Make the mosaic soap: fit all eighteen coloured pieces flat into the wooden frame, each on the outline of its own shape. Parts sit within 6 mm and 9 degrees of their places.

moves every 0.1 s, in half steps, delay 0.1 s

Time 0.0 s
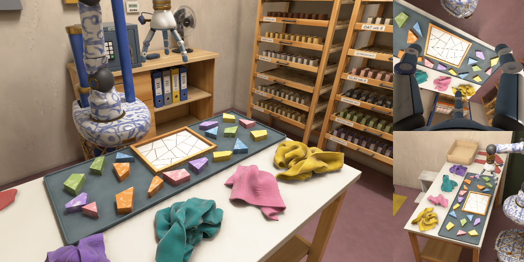C528 R470545481500600500585500553142t500418647i571541647m429541647e398494517

hold
B502505503
B506517510
B512532519
B516542525
B517545526
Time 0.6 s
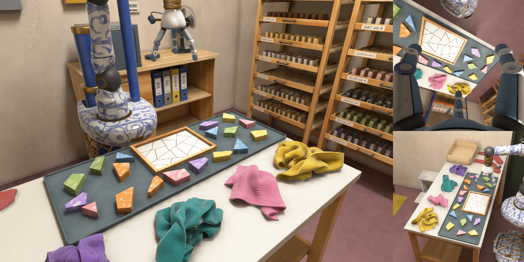C528 R489545490500600500581500558142t500418647i571541647m429541647e411494520

B514539523
B510528516
B504512507
hold
hold
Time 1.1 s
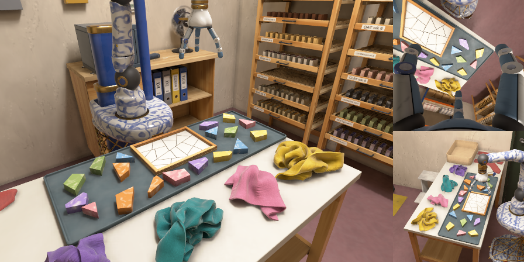C528 R500545496499600500579500561142t500418647i571541647m429541647e424494524

hold
hold
hold
hold
hold
R505508503500496500500t500503500i498499500m502499500
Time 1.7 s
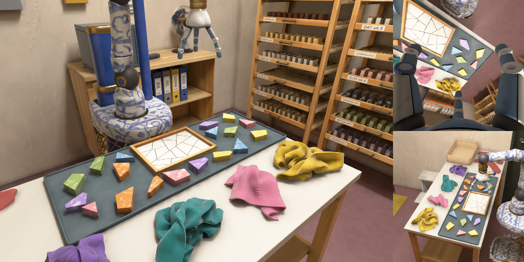C528 R500545496500600500579500561142t500418647i571541647m429541647e424494524

R512522508500488500500t500508500i493496500m507496500
R531556521500472500500t500512500i490494500m510494500
R552596534500454500500t500510500i491495500m509495500
R572644549500434500500t500508500i491495500m509495500
R586680559499422498500t500506500i491495500m509495500
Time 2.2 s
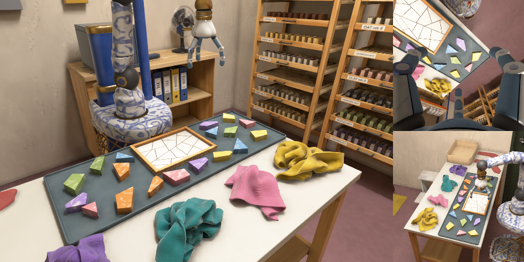C528 R508562502499600500560500580122t500431647i560535647m440535647e433495524

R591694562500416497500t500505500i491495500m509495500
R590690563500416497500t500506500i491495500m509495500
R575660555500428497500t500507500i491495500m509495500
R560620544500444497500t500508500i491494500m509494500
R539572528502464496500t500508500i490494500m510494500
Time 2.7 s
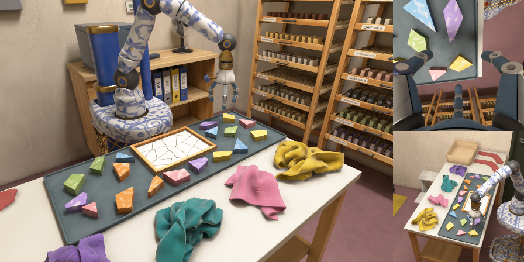C528 R532612518498600500488500599091t500442647i545526647m455526647e463506522

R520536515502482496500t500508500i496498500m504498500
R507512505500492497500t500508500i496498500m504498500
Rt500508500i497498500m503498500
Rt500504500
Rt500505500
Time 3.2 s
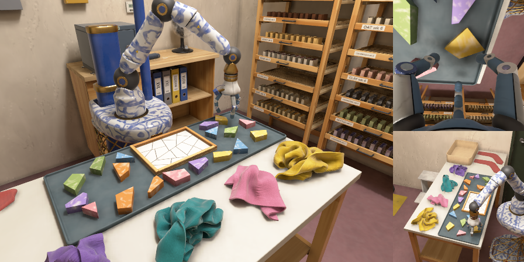C528 R534617520500600500479500598074t500454647i538522647m462522647e466508522

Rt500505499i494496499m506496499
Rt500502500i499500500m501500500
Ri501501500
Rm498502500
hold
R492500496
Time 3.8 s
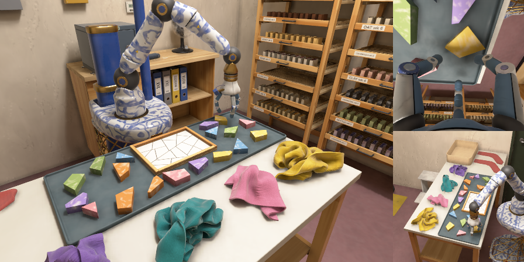C528 R534616520500600500479500598069t500457647i537521647m464521647e466508522

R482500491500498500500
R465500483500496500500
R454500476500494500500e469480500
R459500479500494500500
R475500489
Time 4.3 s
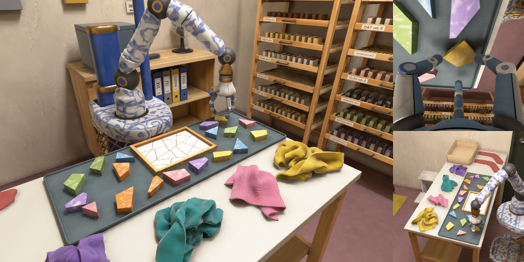C528 R526617516500600500476500597070t500457647i537521647m463522647e460504521

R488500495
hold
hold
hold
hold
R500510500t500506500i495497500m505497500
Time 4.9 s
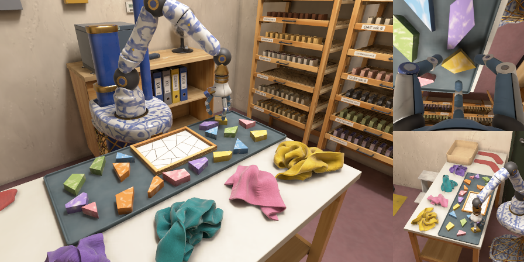C528 R524617515500600500475500597070t500457647i537521647m463522647e459504521

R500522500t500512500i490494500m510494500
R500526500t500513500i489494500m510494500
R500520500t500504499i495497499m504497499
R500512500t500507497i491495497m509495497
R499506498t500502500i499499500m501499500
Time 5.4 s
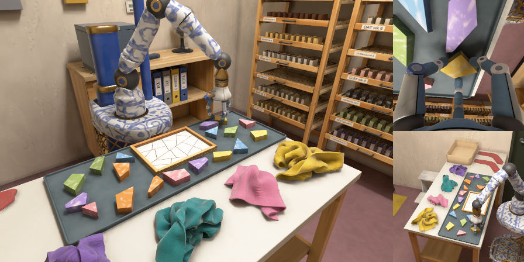C528 R524622515500600500475500597047t500469646i527515646m473516646e462506521

Rt500505499i495497499m505497499
Rt500507499i492495498m508495498
Rt500507498m509494497
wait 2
R500492500
R500478500i492496497
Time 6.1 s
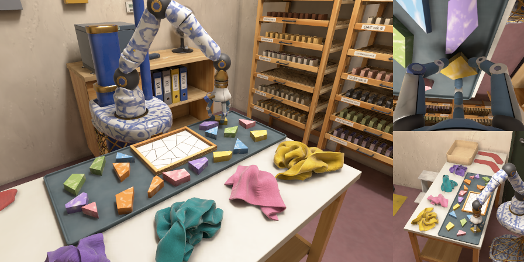C528 R524621515500600500475500597044t500470646i526515646m473516646e462505521

R496456498500506500500
R491442495500516500500
R480450485500534500500
R471468475500554500500
R460484465500574500500
